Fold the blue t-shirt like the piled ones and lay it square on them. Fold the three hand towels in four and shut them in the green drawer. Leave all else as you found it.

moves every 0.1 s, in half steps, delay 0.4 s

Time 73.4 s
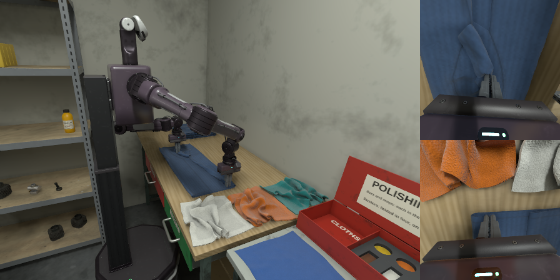C520 R528654492500600499411499455003e494552436 L450653592501600500410501456003e361604580

hold
hold
R503498504 L503498504
R506498505 L506498505
R510496507 L510498507
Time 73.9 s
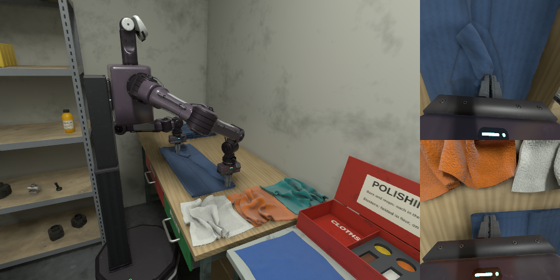C520 R528655492500600499411499455003e494552436 L449654593500600500410499456003e362604579

R512496508500502500500 L512498508
R510496507 L510496507501498498500
R506496505501500498510 L506496505501498498510
R504496502501500498506 L503498504500500500505
R500498500500500500513 L499500502500500500512
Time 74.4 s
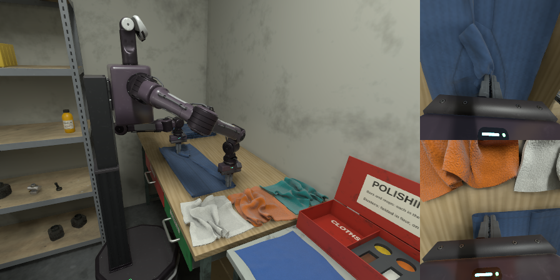C520 R529654493500600499411499455003e495552437 L451654593499600500410499456003e363605579

R499498502
R499498502500500500515 L500498500498500499511
hold
hold
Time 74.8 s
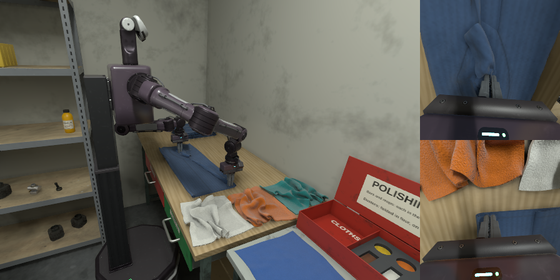C520 R532654494500600500410500456006e496553438 L453653595500600500411500455003e365605580

L497500501
hold
hold
hold
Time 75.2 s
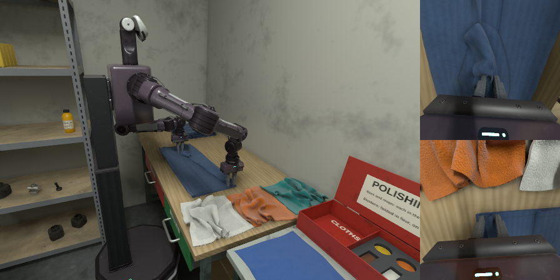C520 R532654494500600500410499455023e496553438 L453653595500600499411500455023e366605579

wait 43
R499498502500500500509 L497498501500500500508
hold
hold
hold
R497498501501500498509 L497500501500500500509
hold
R498498499500500500508 L499500502500500500508
